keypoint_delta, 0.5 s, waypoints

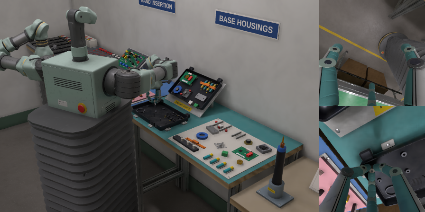R -43 904 1939, 0 100 0, -32 0 -95, 8, tips 0 -12 146, 11 6 146, -10 6 146. L -609 670 1815, 0 100 0, 100 0 9, 142, tips 0 82 147, 71 -41 147, -71 -41 147. Base. Camera 1711, -1 44 90, 100 2 0

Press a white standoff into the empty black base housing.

R500512499509500522493500477t500528480i466480469m534480468 L500500500 B500500500
